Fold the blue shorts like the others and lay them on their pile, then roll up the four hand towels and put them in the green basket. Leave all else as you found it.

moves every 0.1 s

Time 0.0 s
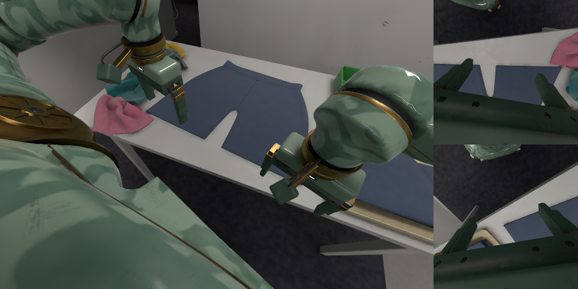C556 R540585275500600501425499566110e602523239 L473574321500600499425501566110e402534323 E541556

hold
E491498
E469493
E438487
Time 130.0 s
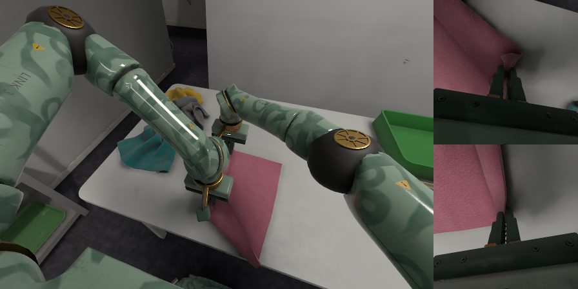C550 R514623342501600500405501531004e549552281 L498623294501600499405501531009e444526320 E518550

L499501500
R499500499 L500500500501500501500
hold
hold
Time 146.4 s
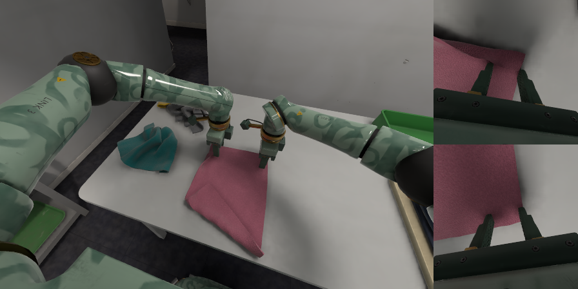C550 R544626334500600500526500597044e585556276 L505626344500600500532500595044e443542321 E518550

L490500501500495500500
L490500502501495500500
L490500502
L490500501500499500500
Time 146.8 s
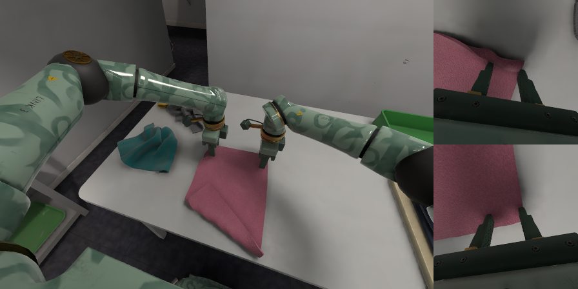C550 R544626334500600500526500597044e585556276 L501626345500600501526499596044e439541321 E518550

L490501502
L491501503
L492500502
L495500501
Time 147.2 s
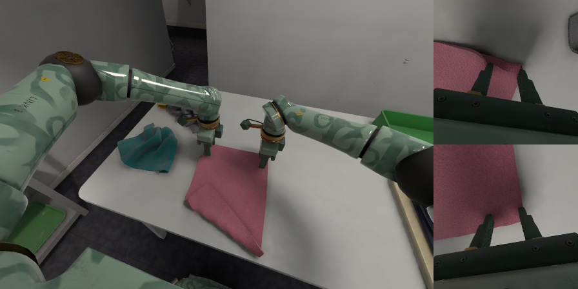C550 R544626334500600500526500597044e585556276 L497627346500600500526500597044e436542320 E518550

L497500501
hold
hold
hold
L501497500
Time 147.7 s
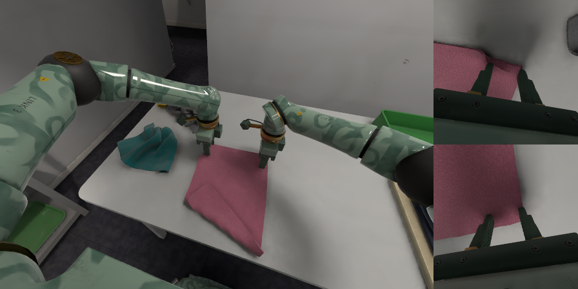C550 R544626334500600500526500597044e585556276 L497627346500600500526500597044e435542320 E518550

L502495500
L505495500
L509497499
L511499497
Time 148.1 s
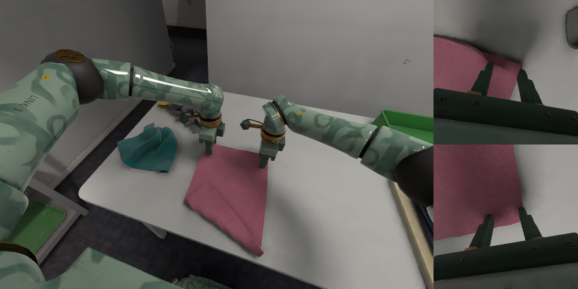C550 R544626334500600500526500597044e585556276 L499625346500600500526500596044e437541320 E518550

L510500496
L507501498
L504503499
L502502499
